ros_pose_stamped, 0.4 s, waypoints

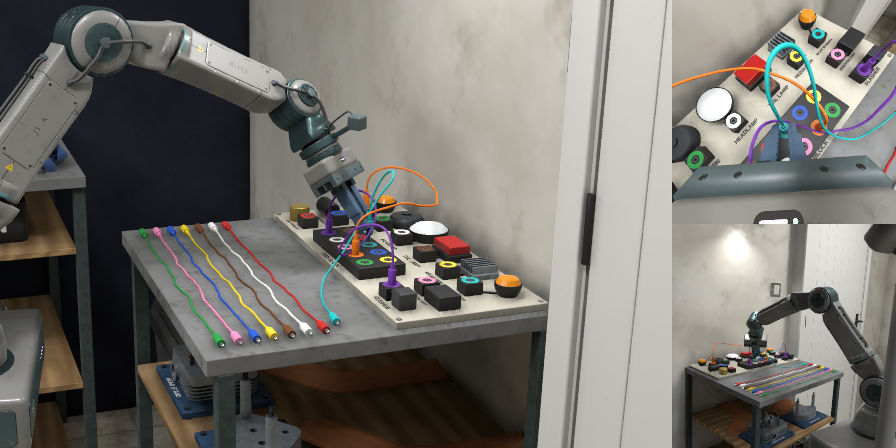R 696 123 69, 47 -34 -81, -57 -82 1, 11. Base. Camera 314 -1588 606, 18 94 -29, 98 -19 2
pose: {position: {x: 0.6962, y: 0.1231, z: 0.0686}, orientation: {x: 0.908, y: -0.286, z: 0.291, w: 0.094}}
gripper: {position: 0.0106}
base: {forward: 0.0000, left: 0.0000, turn_left: 0.000}

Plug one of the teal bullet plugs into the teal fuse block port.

pose: {position: {x: 0.6961, y: 0.1219, z: 0.0585}, orientation: {x: 0.907, y: -0.287, z: 0.293, w: 0.095}}
gripper: {position: 0.0000}
base: {forward: 0.0000, left: 0.0000, turn_left: 0.001}
